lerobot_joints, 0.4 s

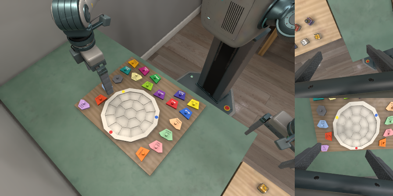R joints 100 12 -79 65 -87 105 -126, 710 -57 277, 0 0 -100, 0 100 0, 128. L joints 43 85 -29 128 97 -103 40, 395 468 171, -1 -2 -100, -3 -100 2, 128. Torso joints 655. Base. Camera 796 368 808, -28 -41 -87, -80 61 -3
{"right_j1.pos": 99.6, "right_j2.pos": 12.5, "right_j3.pos": -79.3, "right_j4.pos": 65.0, "right_j5.pos": -86.8, "right_j6.pos": 105.4, "right_j7.pos": -126.2, "right_grip.pos": 100, "left_j1.pos": 43.5, "left_j2.pos": 84.8, "left_j3.pos": -29.3, "left_j4.pos": 128.2, "left_j5.pos": 96.9, "left_j6.pos": -103.1, "left_j7.pos": 40.2, "left_grip.pos": 100, "t1.pos": 654.9, "forward.pos": 0.0, "left.pos": 0.0, "turn_left.pos": 0.0}

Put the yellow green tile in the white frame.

{"right_j1.pos": 99.7, "right_j2.pos": 12.5, "right_j3.pos": -79.3, "right_j4.pos": 64.9, "right_j5.pos": -86.8, "right_j6.pos": 105.5, "right_j7.pos": -126.2, "right_grip.pos": 100, "left_j1.pos": 49.2, "left_j2.pos": 81.5, "left_j3.pos": -34.3, "left_j4.pos": 129.0, "left_j5.pos": 95.2, "left_j6.pos": -105.1, "left_j7.pos": 40.1, "left_grip.pos": 100, "t1.pos": 654.0, "forward.pos": 0.1, "left.pos": 0.0, "turn_left.pos": 0.0}
